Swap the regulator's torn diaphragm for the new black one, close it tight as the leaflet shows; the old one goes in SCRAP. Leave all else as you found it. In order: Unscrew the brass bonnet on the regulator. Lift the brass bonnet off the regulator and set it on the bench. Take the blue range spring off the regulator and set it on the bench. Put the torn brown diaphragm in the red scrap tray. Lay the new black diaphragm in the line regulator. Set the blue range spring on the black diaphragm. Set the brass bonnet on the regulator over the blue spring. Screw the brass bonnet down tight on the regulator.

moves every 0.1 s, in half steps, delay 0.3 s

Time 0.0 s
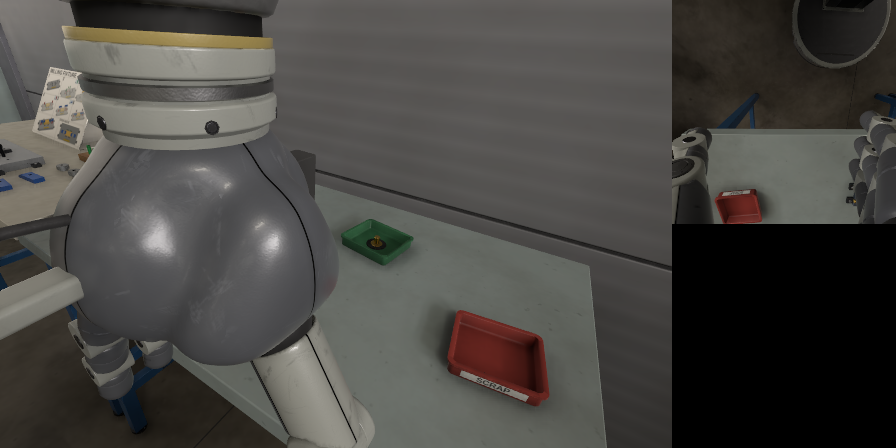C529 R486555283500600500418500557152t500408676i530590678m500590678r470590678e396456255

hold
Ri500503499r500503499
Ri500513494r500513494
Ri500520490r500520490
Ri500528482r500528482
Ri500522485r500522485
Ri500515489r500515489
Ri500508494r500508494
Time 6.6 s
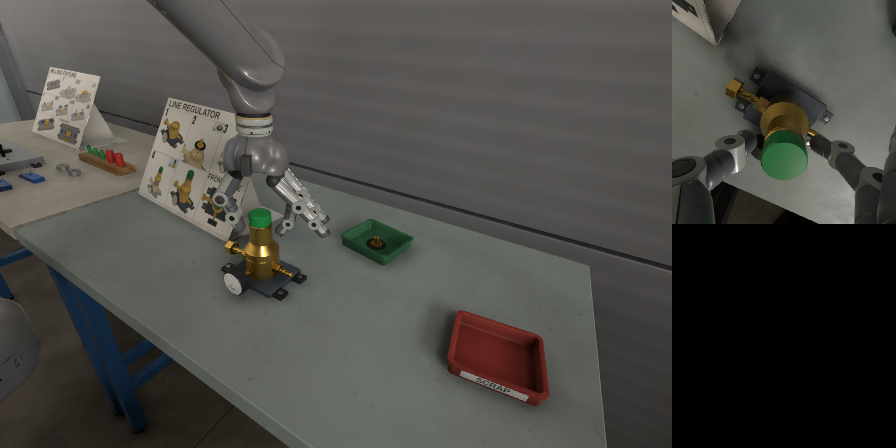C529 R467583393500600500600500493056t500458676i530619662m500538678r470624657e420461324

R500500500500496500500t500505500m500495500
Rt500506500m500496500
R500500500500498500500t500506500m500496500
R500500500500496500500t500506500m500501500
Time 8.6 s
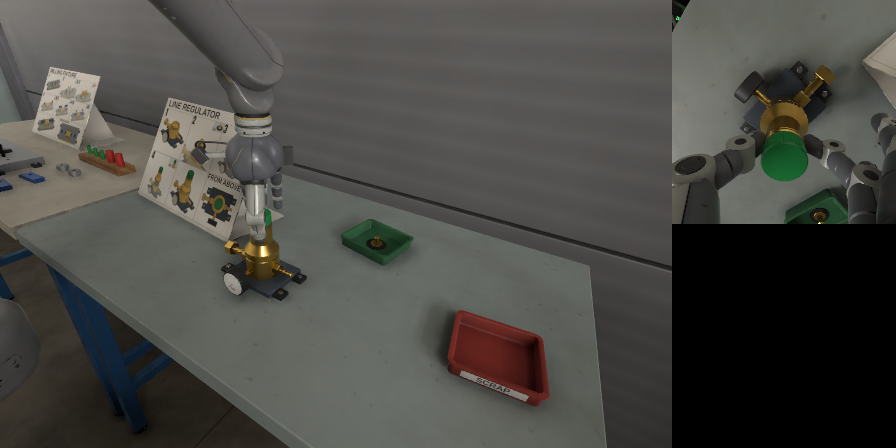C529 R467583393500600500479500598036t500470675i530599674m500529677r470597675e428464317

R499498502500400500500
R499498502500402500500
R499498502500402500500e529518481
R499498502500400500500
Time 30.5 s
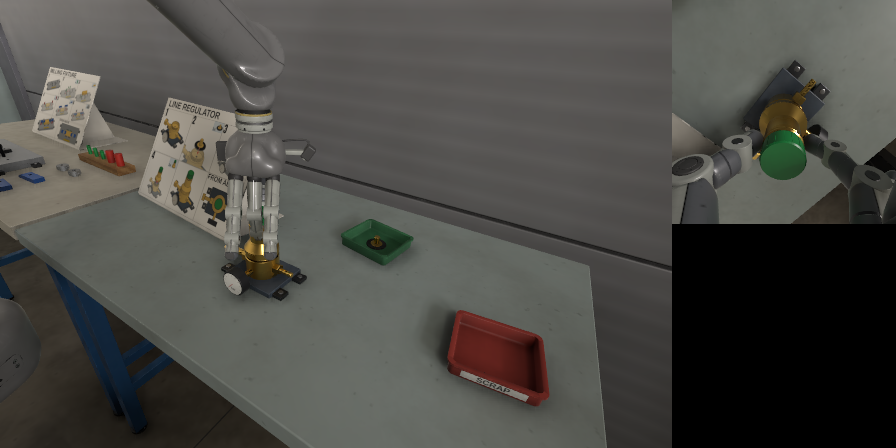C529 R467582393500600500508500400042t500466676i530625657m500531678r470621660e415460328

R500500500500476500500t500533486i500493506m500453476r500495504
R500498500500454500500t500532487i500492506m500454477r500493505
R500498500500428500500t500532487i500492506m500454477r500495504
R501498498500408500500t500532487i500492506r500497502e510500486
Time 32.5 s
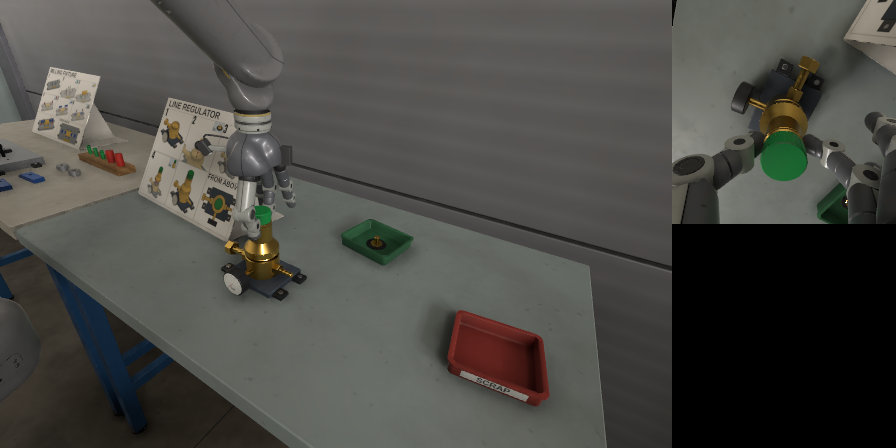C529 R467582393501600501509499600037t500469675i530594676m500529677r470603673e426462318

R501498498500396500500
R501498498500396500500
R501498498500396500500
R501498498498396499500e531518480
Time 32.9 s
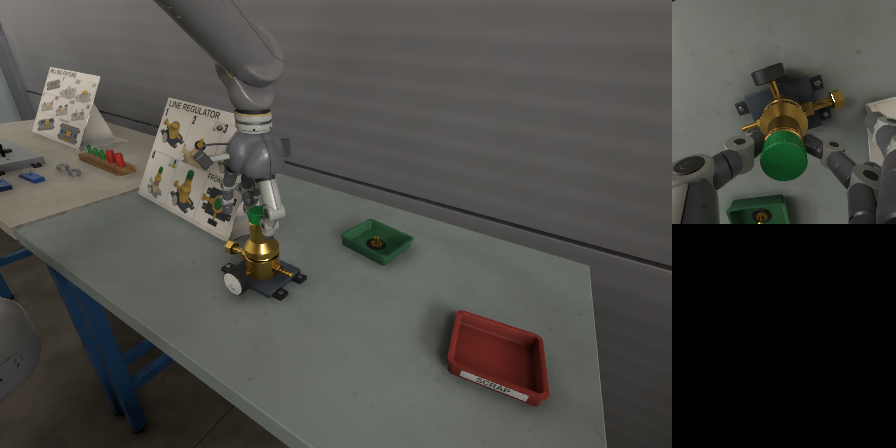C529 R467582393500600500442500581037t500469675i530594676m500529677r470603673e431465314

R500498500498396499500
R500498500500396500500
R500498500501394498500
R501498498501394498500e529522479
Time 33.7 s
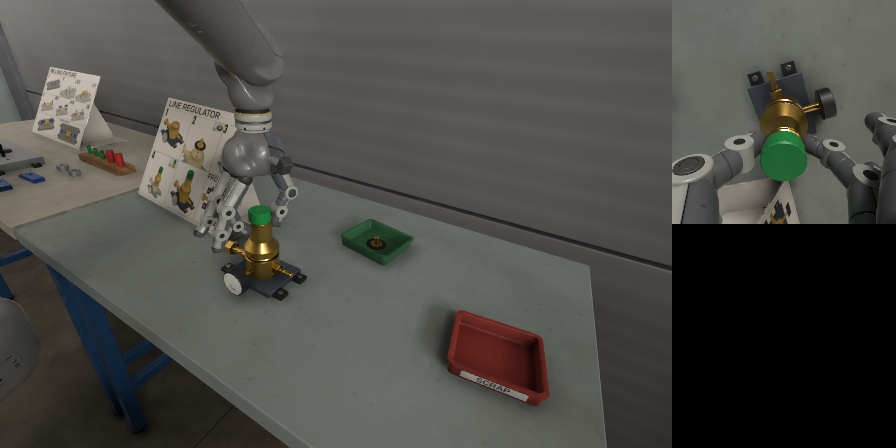C529 R467582393500600500421500438037t500469675i530594676m500529677r470603673e444473305

hold
hold
R501498498500502500500t500517495m500474491r500502499
R501498498500504500500t500501500m500499500r500501500
Rt500498500m500501500
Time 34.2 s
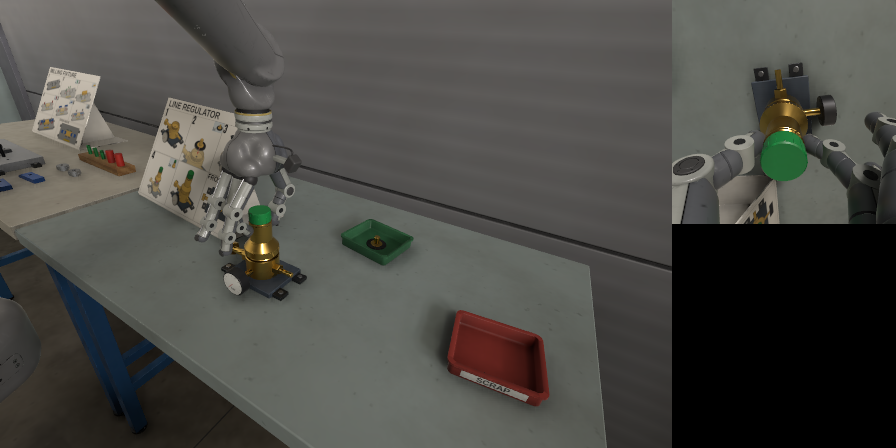C529 R467582393500600500433500426037t500469675i530594676m500529677r470603673e445474305

R500500500500510500500t500497500m500502500
R500500500500546500500t500497500m500503500r500499500
R500500500501584498500i500502499m500503500r500501500
R498500499501600498500i500504498r500503498
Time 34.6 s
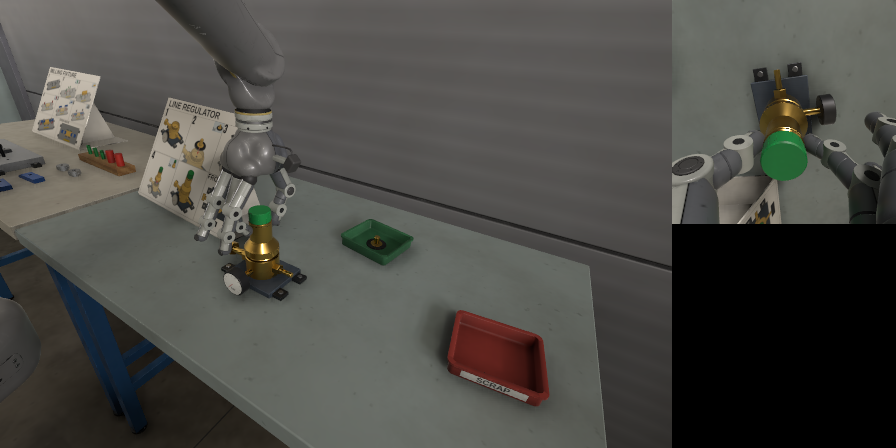C529 R467582393500600500431500427041t500467676i530594676m500531678r470603673e445474305

R498498499500602500500i500513494m500502500r500509495
R500498500500602500500t500499500i500519489r500514490e475484515
R500500500500602500500i500517490r500513491
R500500500500602500500t500499500i500514490r500512491
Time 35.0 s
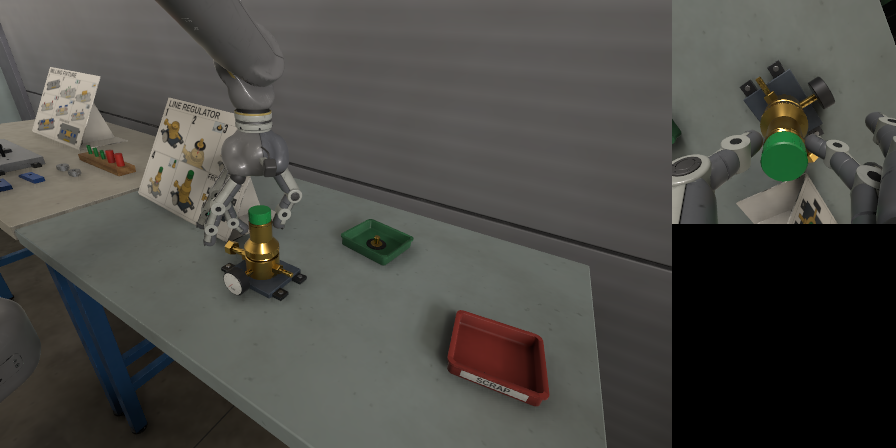C529 R467582393500600500404500472046t500464676i530595675m500534678r470604673e440470308

R500500500500602500500t500499500i500510493r500509493
R500500500500600500500i500508494r500506495
R500498500501600498500i500506496e476488516
R500498500501602498500i500504497r500502498
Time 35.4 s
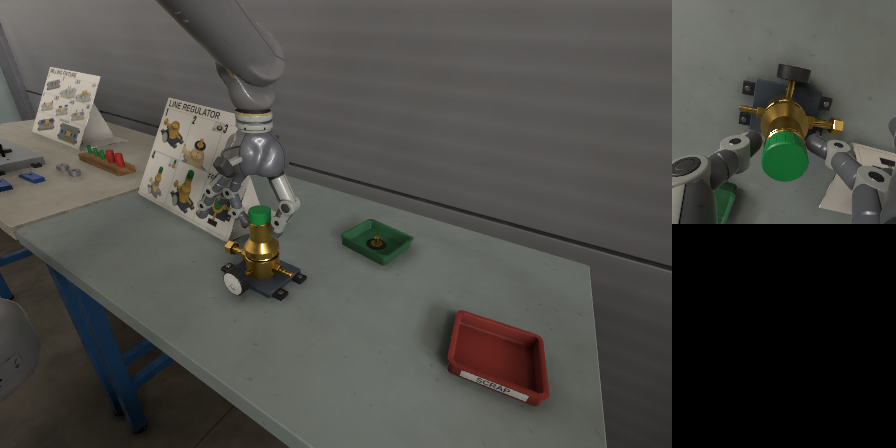C529 R467582393500600500408500540048t500464676i530613666m500535678r470617664e434467312

R500500500500602500500
R500500500500602500500
R500500500500602500500i500502498r500503498
R498500499500600500500e482494511
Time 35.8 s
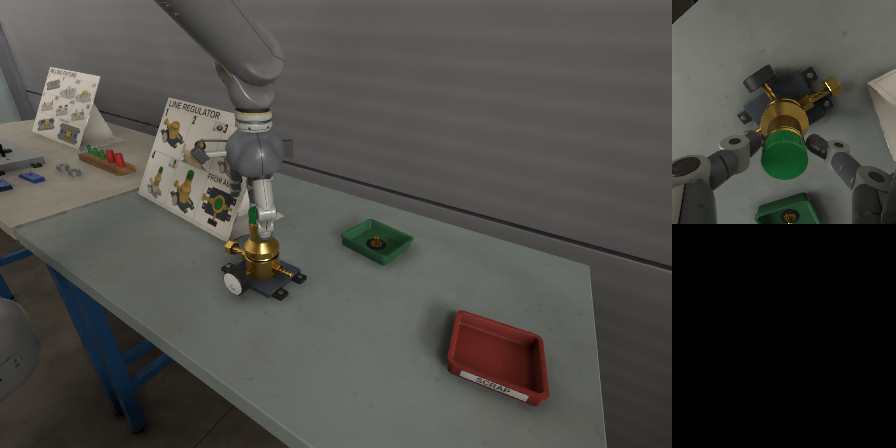C529 R467582393500600500463500593048t500463676i530623658m500535678r470624658e429464316

R500498500500600500500r500502498
R501500498500602500500
R500500500501602498500
R500500500501602498500e487494509
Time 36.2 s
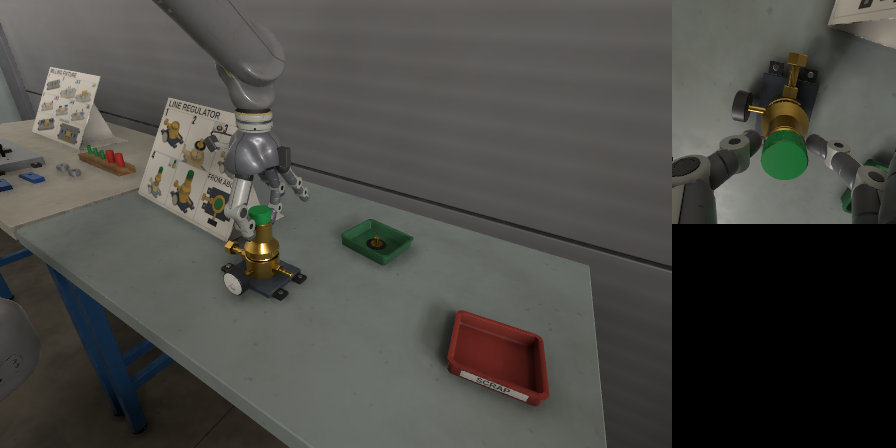C529 R467582393500600500548500588048t500463676i530622659m500535678r470624658e424462320

R500500500500602500500
R500500500500602500500
R499500502500600500500
R498498499501600498500
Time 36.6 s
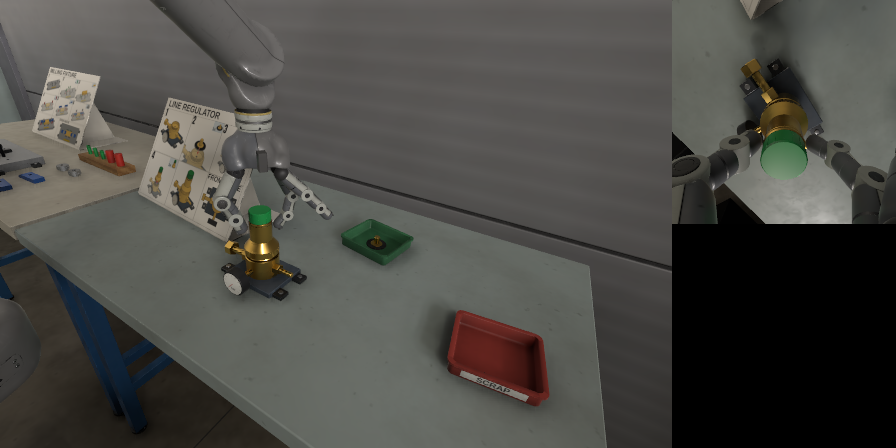C529 R467582393500600500596500527048t500463676i530623659m500535678r470625657e420461323

R500500500501602498500e488498505
R500500500500602500500
R500500500500602500500
R500500500500600500500
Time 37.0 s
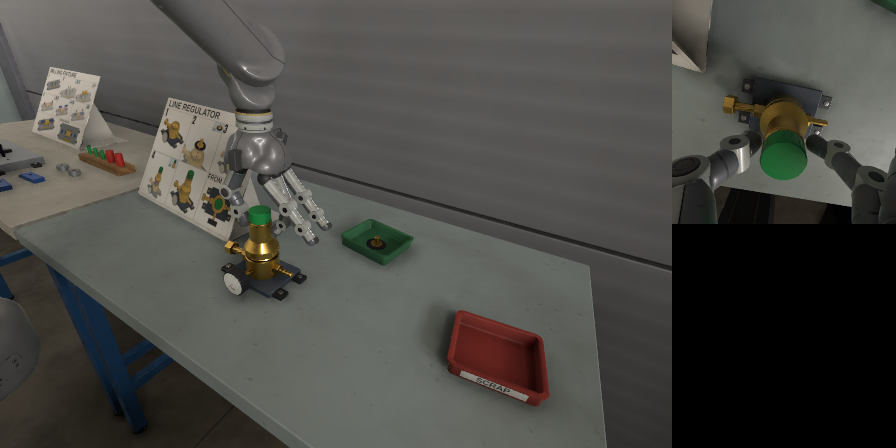C529 R467582393500600500588500452048t500463676i530623659m500535678r470625657e417460325

R498500499500594500500
R500500500500558500500
R500500500500520500500
hold
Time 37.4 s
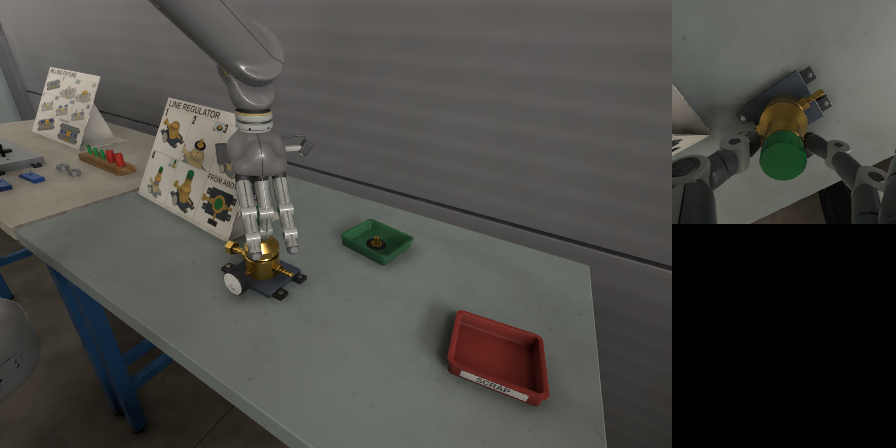C529 R467582393500600500528500404048t500463676i530623659m500535678r470625657e415460327

hold
R500500500500496500500t500504500i500502498m500496500
Rt500505500m500495500
R500500500500496500500
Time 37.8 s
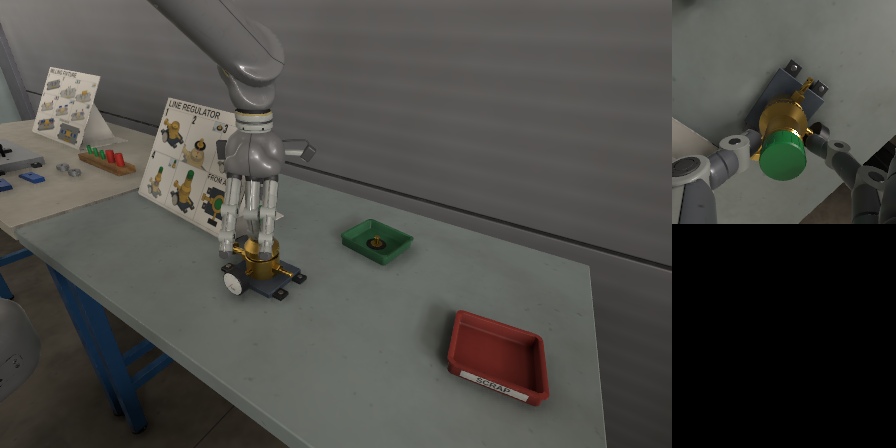C529 R467582393500600500501500400048t500463676i530623659m500535678r470625657e414460328

Rt500505500m500495500
R500500500500496500500t500499500m500495500
R500500500500492500500t500505499m500492498r500499501
R500500500500476500500t500517495i500499500m500475491r500494505
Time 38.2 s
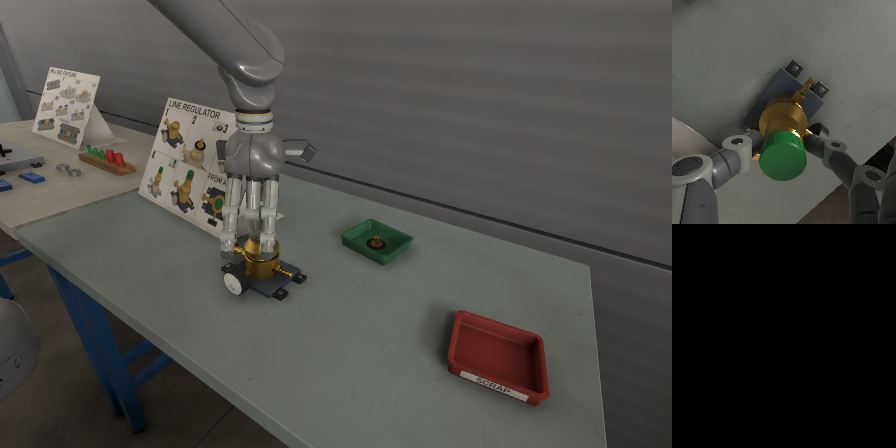C529 R467582393500600500504500400041t500466676i530622660m500531678r470625657e414460328

R500500500500454500500t500529489i500496503m500459481r500493506e507500492
R500498500500428500500t500532487i500493506m500455477r500493506
R500498500500410500500t500532487i500494505m500454477r500492506
R500498500500402500500i500495503r500492506
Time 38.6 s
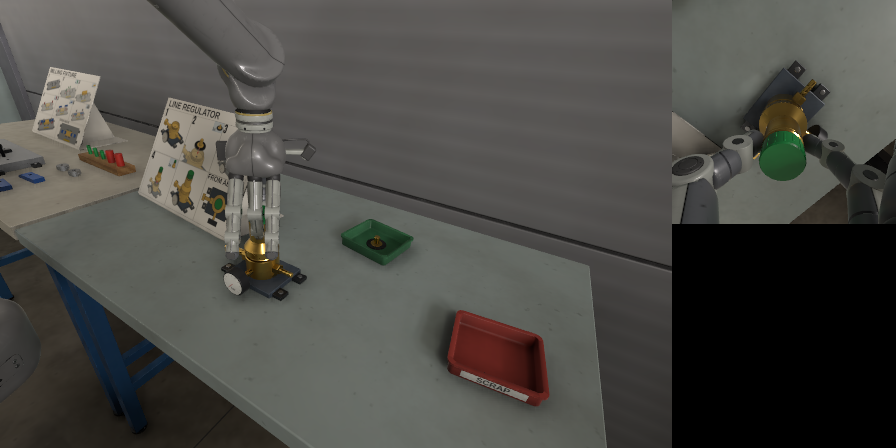C529 R467582393500600500513500401038t500467676i530621660m500528678r470624658e415460328

R501498498500398500500i500496503r500492506e512500487
R501498498502398501500i500497502r500492505
R501498498502400501500r500492505
R499498498500400500500
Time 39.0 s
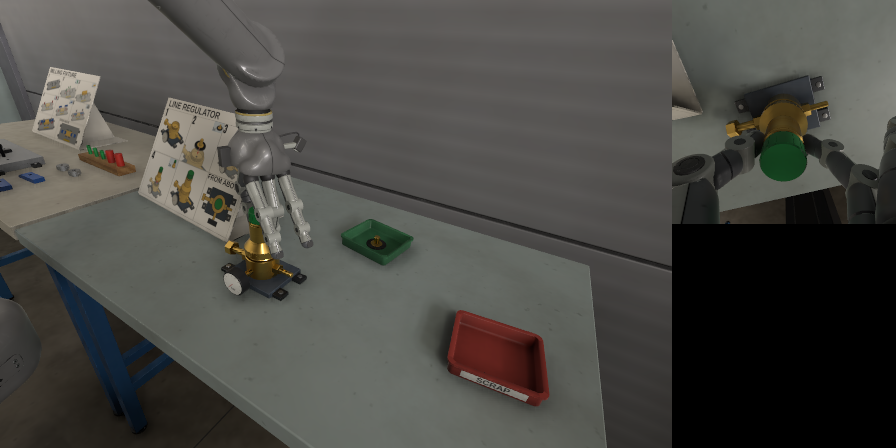C529 R467582393500600500569500428035t500469675i530611668m500528678r470614666e417460326

R499498498500400500500r500493504e514504488
R501498498499400502500i500499501r500494503
R501498498499400502500
R501498498500400500500r500496502
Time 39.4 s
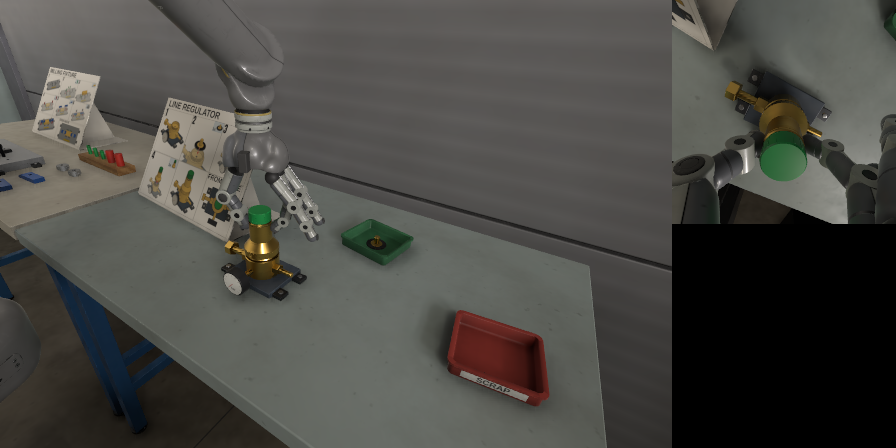C529 R467582393500600500600500498035t500469675i530608670m500528678r470605671e419460324

R501498498500400500500i500499500r500496502e517506484
R501498498500398500500
R501498498499396502500
R501498498499394502500
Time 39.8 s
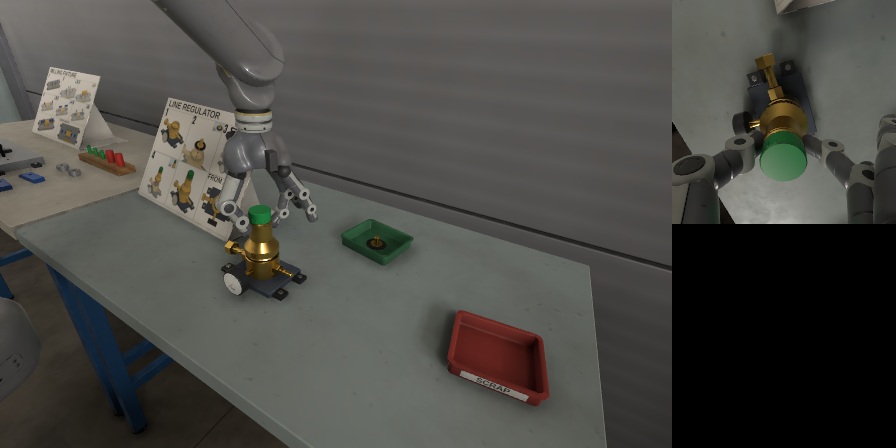C529 R467582393500600500573500568035t500469675i530607671m500528678r470599674e422461321

R501498498500394500500e525510480
R501498498500394500500
R501498498498394499500
R501498498498396499500e527512481
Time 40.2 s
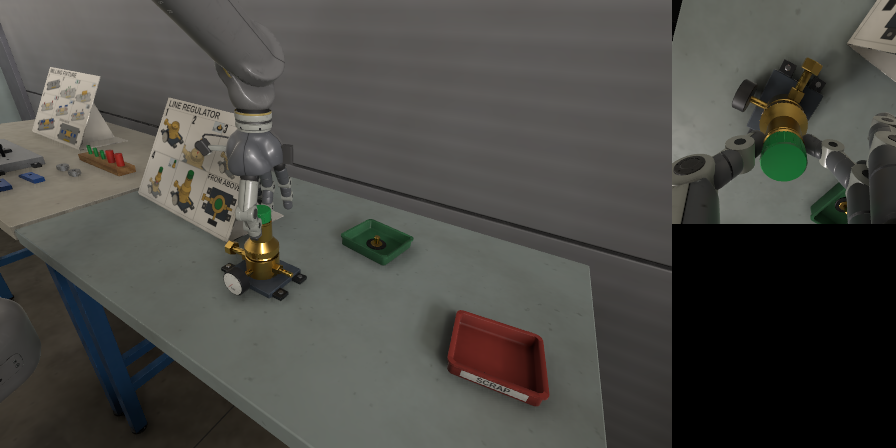C529 R467582393500600500502500600035t500469675i530601674m500528678r470596676e426463318

R501498498500396500500
R501498498500394500500
R501498498498394499500
R501498498498394499500e534520479
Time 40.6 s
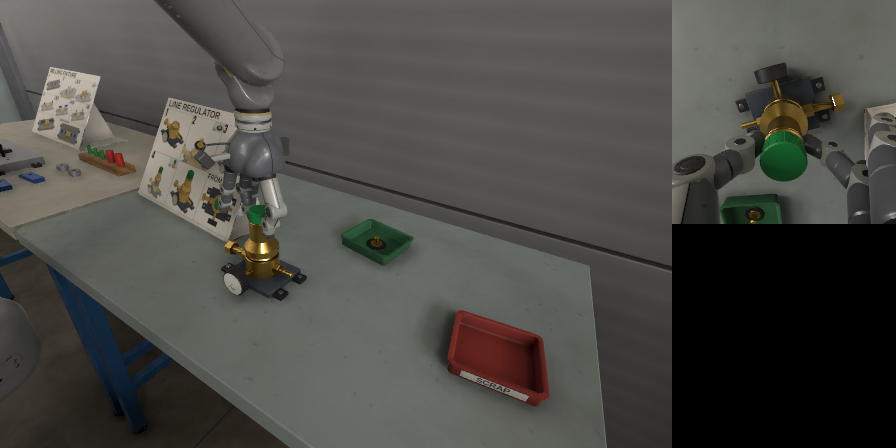C529 R467582393500600500429500571035t500469675i530601675m500528678r470596676e432465313

R501498498500394500500
R501498498500396500500
R500496500500398500500
R499496502500414500500
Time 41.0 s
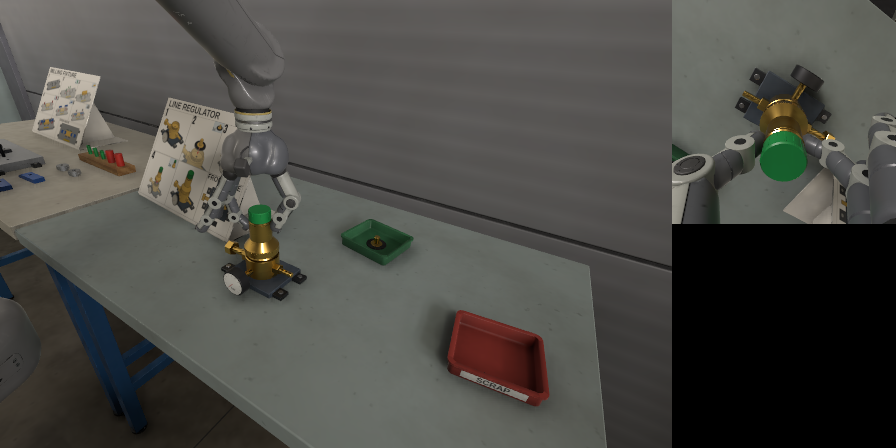C529 R467582393500600500400500507035t500469675i530601675m500528678r470596676e439469309

R502492501501454498500
R500490500
R498492499500500500500
hold
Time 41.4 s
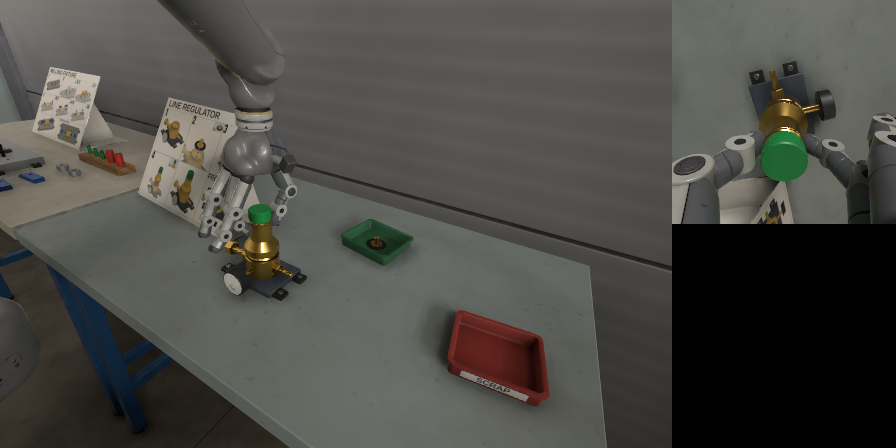C529 R467581393500600500429500430035t500469675i530601675m500528678r470596676e444473305

hold
hold
R499488502
R499472502
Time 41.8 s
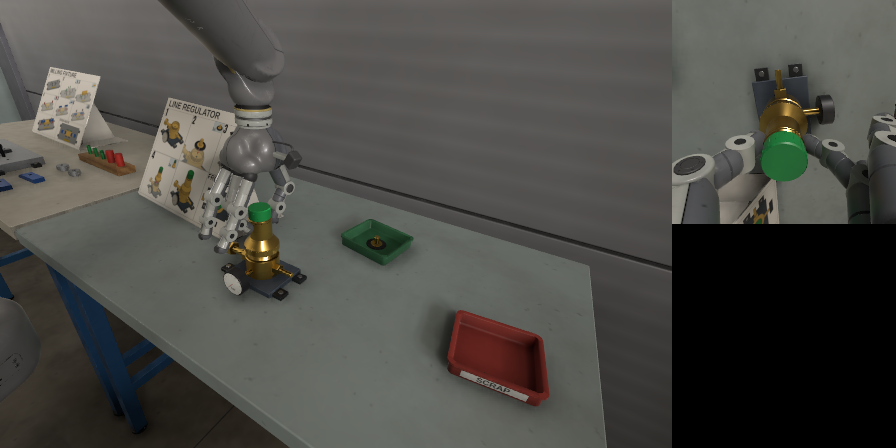C529 R467580393500600500433500426035t500469675i530601675m500528678r470596676e444473304

R500446500e483488489
R498428499e495498475
R496426499500502500500e506508473
R494436500500506500500e508508479
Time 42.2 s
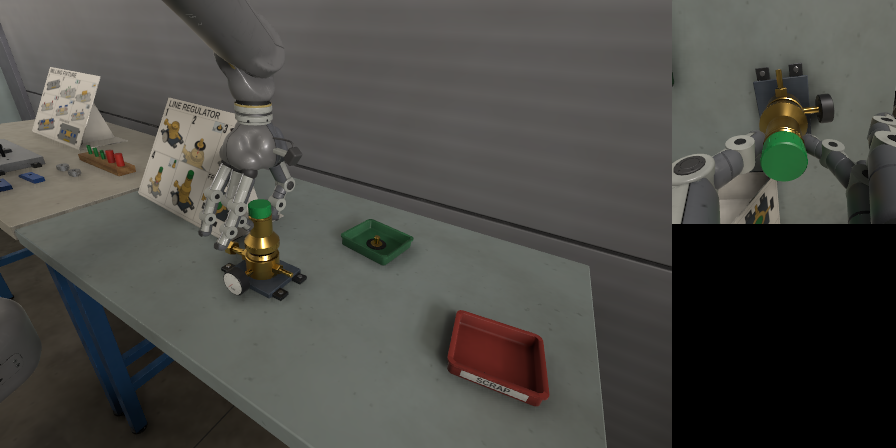C529 R467578393500600500433500426035t500469675i530601675m500528678r470596676e443472304

R474462505500520500500e498498493
R451492510499534502500e485488508
R433520513499544502500e478484516
R422538516500552500500e479484523
